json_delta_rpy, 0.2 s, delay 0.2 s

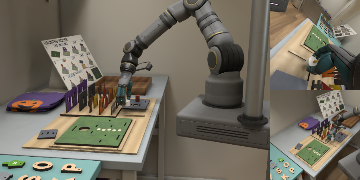R 430 47 62, 0 -1 -100, -2 100 -1, 33, tips 13 15 104, 18 61 105, 3 61 105. Base. Camera -160 1185 415, 42 -88 -23, -90 -43 -1

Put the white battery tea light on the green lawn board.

{"arm": {"position": {"x": 5.8, "y": 39.4, "z": 4.1}, "rotation": {"roll": -0.1, "pitch": 2.3, "yaw": 0.0}, "grip": 0.22}}
